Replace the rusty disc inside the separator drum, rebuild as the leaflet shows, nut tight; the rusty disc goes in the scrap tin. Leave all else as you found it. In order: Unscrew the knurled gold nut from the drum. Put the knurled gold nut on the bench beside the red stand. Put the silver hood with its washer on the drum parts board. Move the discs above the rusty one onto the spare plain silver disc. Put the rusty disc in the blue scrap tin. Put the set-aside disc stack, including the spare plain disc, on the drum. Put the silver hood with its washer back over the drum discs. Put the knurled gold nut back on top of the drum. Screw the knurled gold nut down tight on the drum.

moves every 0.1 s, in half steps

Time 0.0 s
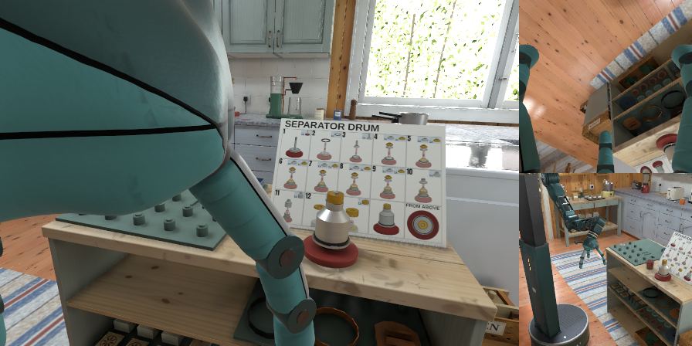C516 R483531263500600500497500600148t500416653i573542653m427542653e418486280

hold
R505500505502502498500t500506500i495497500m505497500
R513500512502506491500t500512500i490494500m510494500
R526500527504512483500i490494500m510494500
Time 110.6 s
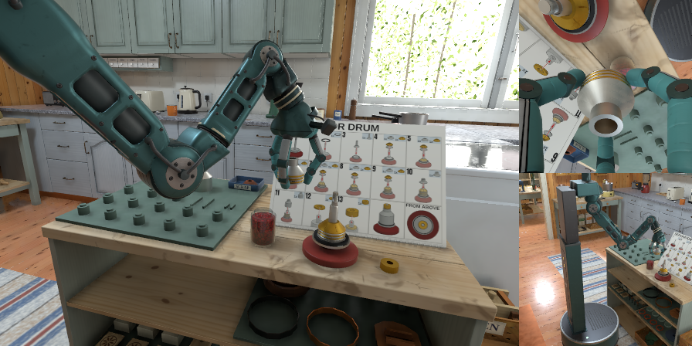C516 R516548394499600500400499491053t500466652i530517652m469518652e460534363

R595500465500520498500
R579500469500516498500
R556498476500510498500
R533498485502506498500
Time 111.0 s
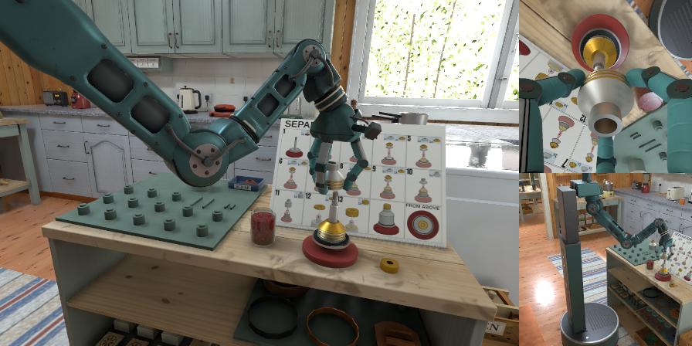C516 R536548386499600500400499506053t500466652i530517652m469518652e470528361

R515500495
R504502501500502498500
R498500502
hold
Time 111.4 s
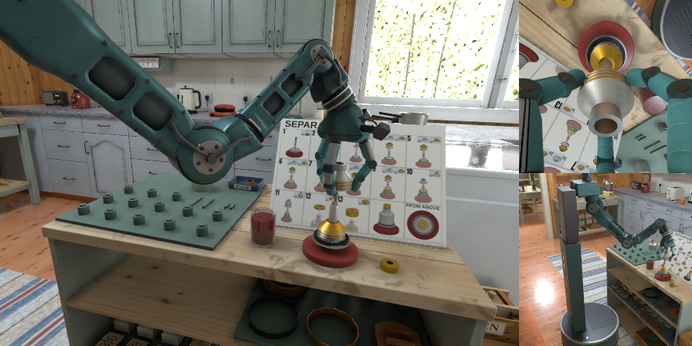C516 R539548385500600500400500507053t500466652i530517652m469518652e471527361

hold
hold
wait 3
R496500501
R494498499
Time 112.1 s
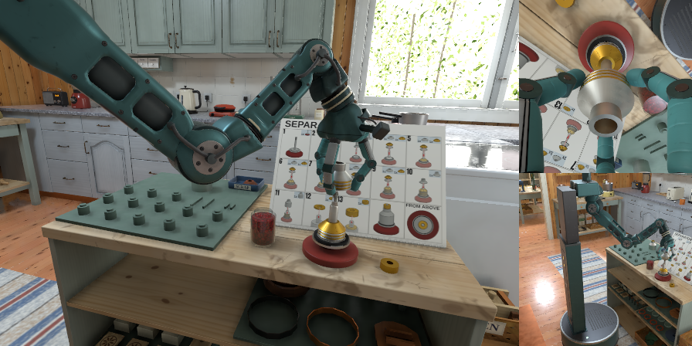C516 R539548385500600500400500507053t500466652i530517652m469518652e471527361

hold
hold
hold
R498510500
R498522500
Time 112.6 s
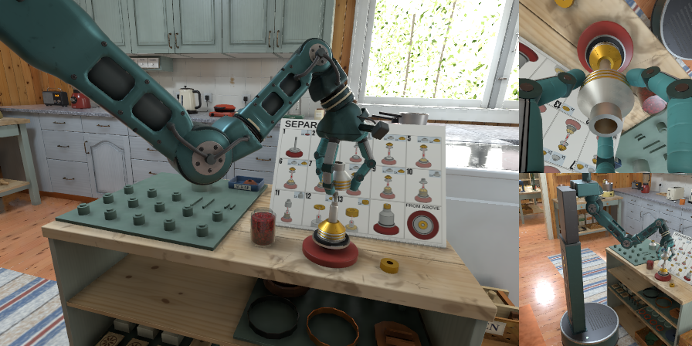C516 R539548385500600500400500507053t500466652i530517652m469518652e471528361

R498538500
R498546500
R496546501
R496542501
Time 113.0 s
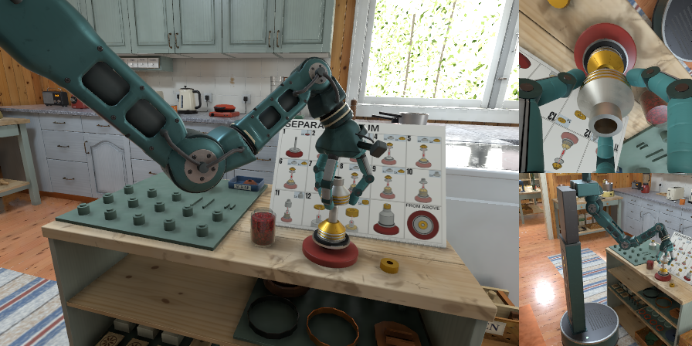C516 R539555385500600500400500507053t500466652i530517652m469518652e468531359

R496534501
R496530501
R498528500
R498528500
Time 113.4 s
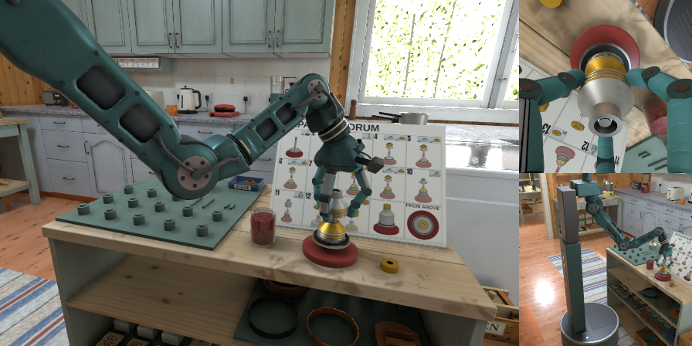C516 R539563385500600500400500507053t500466652i530517652m469518652e466533358

R496532501
R496534501i495495498m505497499
R498528500i495495498
R498520500i495495498
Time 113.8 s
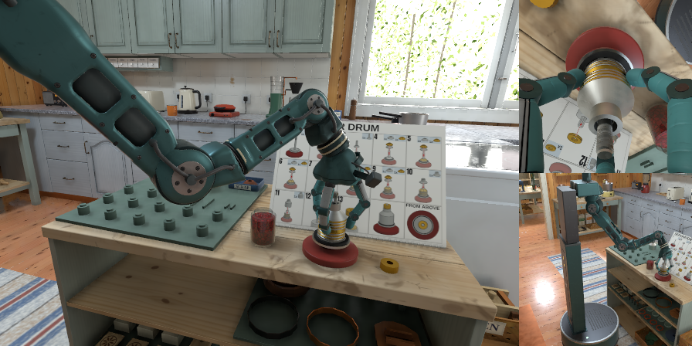C516 R539569385500600500400500507053t500466652i530517652m469518652e464534357

Ri495496499
Ri495496499
Ri495496499
Ri495495498
R496504501t500504499i496497499m504497499
Rt500501500i499499500m501499500
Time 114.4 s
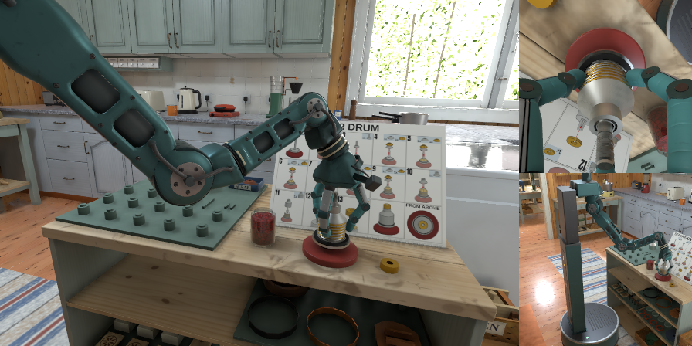C516 R539570384500600500400500507053t500466652i530517652m469518652e464535356

Rt500499500i501500500m499500500
Rt500499500i501501500m499501500
R498502502t500498500i502501500m498501500
R498502502t500498500i502501500m498501500
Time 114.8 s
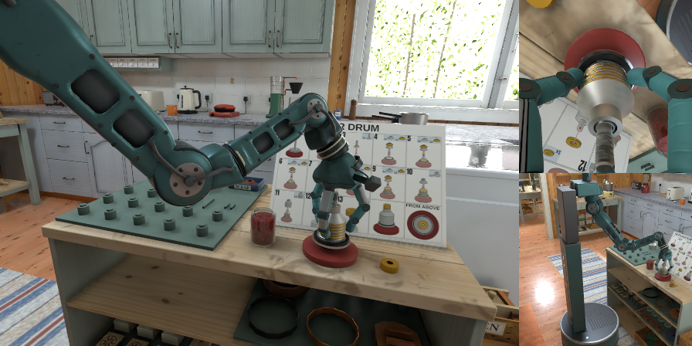C516 R538571384500600500400500507056t500464653i531518652m467519652e464535356

Rt500494500i504503500m496502500
Rt500495500m498501500
hold
hold
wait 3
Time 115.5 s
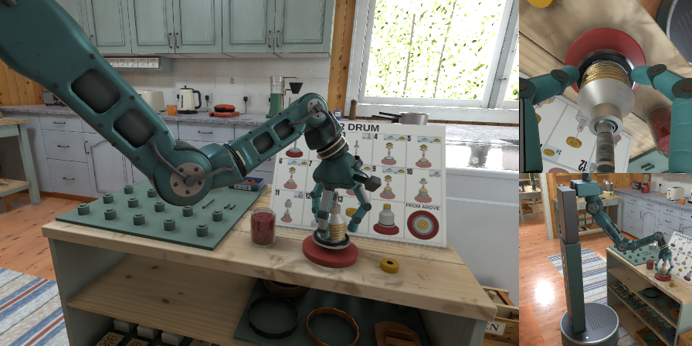C516 R539571385500600500400500507065t500459653i535520652m465520652e464535356

hold
R498498500
R498488500
R498472500
R496448501
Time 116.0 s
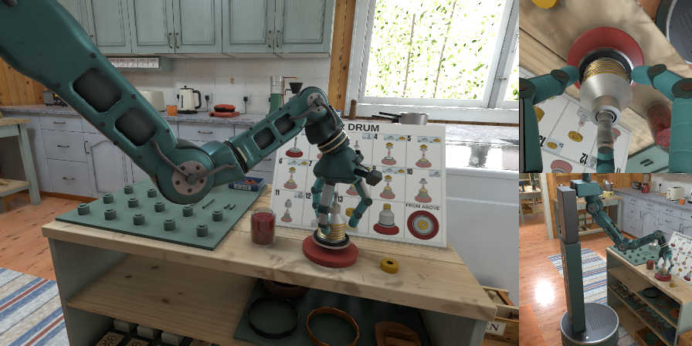C516 R539568384500600500400500508065t500459653i535520652m465520652e464534357

R496428501
R498412502
R497412503
R492422510500498500500
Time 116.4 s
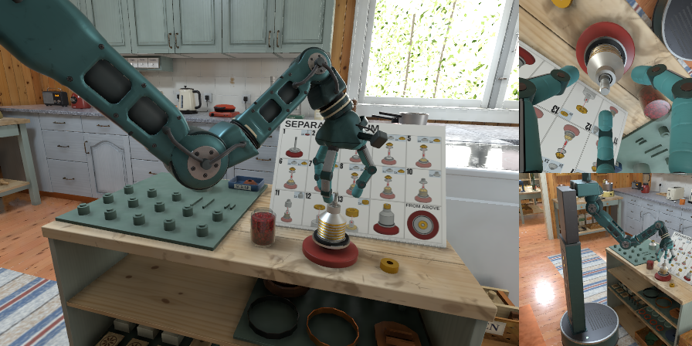C516 R538551385500600500400500508065t500459653i535520652m465520652e469529360

R483438518500494500500
R470462531498490500500
R454484545498488502500
R438496565500482502500
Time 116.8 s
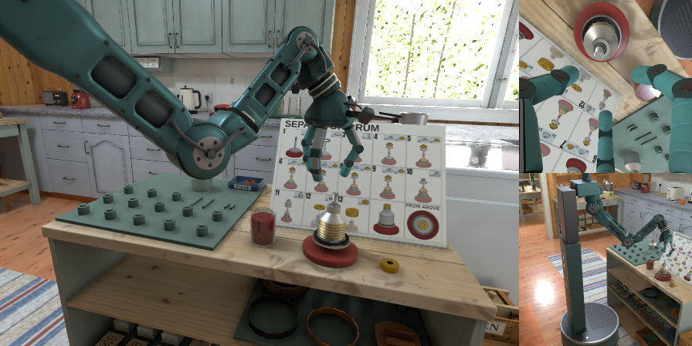C516 R532542392500600500400500500065t500459653i535520652m465520652e470526364

R429500577500478500500
R422502582500474500500
R418504585500474500500
R420504585500474500500
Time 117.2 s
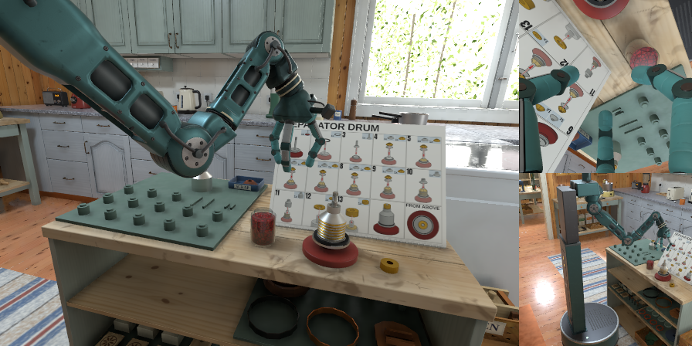C516 R516542409500600500402500482065t500459653i535520652m465520652e461528371

R420506585500474500500
R420508585500472500500
R420510585500472500500
R420510585500474500500
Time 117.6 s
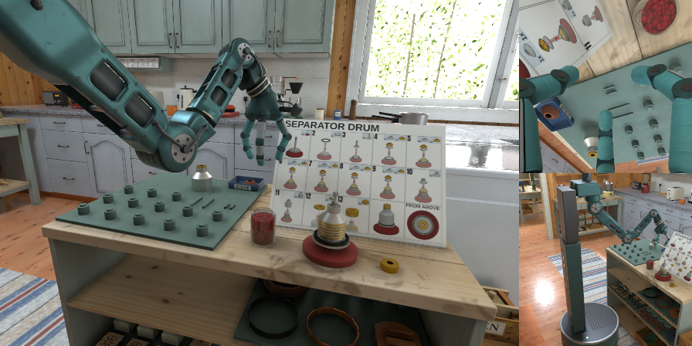C516 R500543426501600500407501463065t500459653i535520652m465520652e453529379

R420512585500476502500
R420514583500476502500
R420516585500476500500
R420518585500476500500
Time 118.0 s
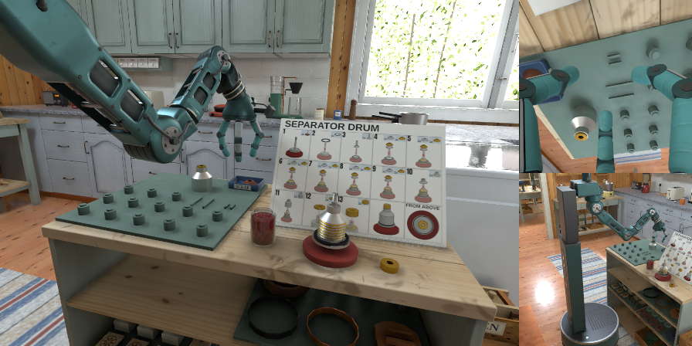C516 R486545441500600499414500449065t500459653i535520652m465520652e444527386

R422520582502476500500
R422522582502478502500
R422524584502478502500
R422522584500480500500
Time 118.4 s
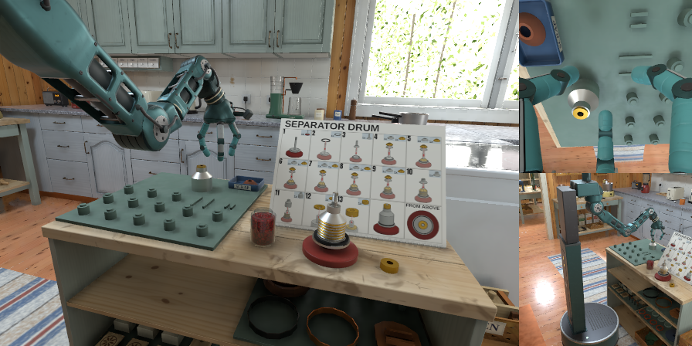C516 R468550460500600500424500434065t500459653i535520652m465520652e436523393

R424526582500480500500
R427524577502482500500
R435524567502486500500
R454518551502490500500
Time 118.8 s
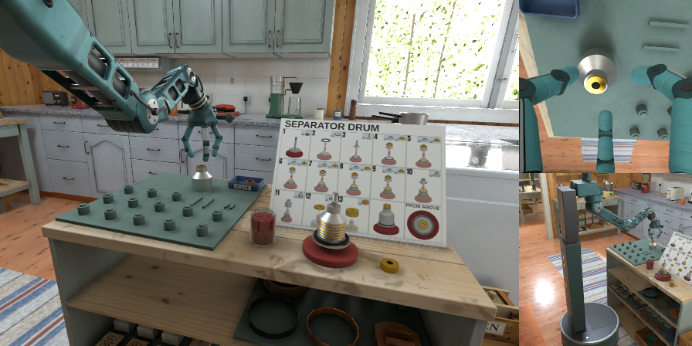C516 R455554474500600499432500427065t500459653i535520652m465520652e429515400

R472512533502494502500
R487506517
hold
hold
